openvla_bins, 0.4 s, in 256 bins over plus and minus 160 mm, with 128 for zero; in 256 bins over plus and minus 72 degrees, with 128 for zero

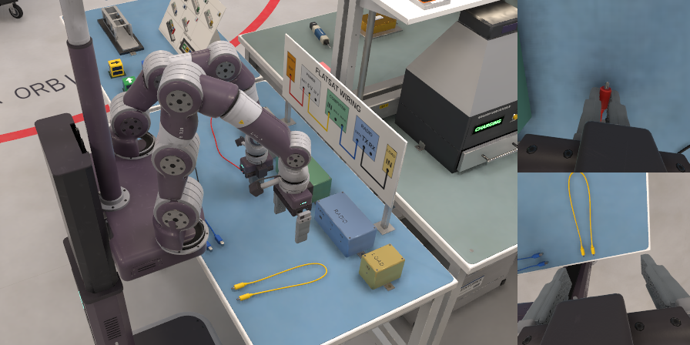R 75 118 1416, -2 74 67, 45 60 -66, 94. L -7 46 1930, 0 74 67, -90 29 -33, 12. Base. Camera 1349, 1 -74 -67

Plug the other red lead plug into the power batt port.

128 128 128 128 128 128 255 113 74 126 128 98 102 1 128 128 128
